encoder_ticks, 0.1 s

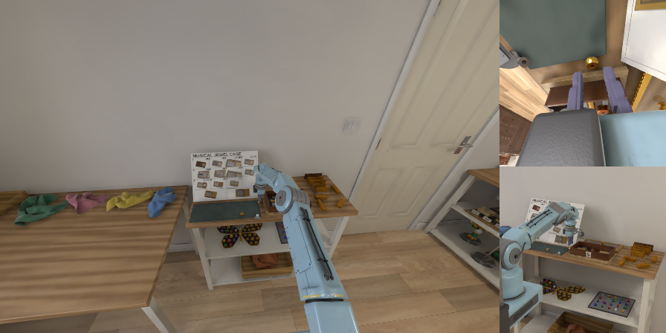R joints 5 74 29 39 -52 84 -101, 773 41 850, 0 2 -100, 100 0 0, 28. Torso joints 524. Base. Camera 30 176 1535, 85 -8 -52, -10 -100 0
2109,2891,2376,2494,1454,3008,894,28,524,0,0,2048

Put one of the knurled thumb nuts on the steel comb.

2112,2897,2377,2499,1457,2989,900,28,525,0,0,2048
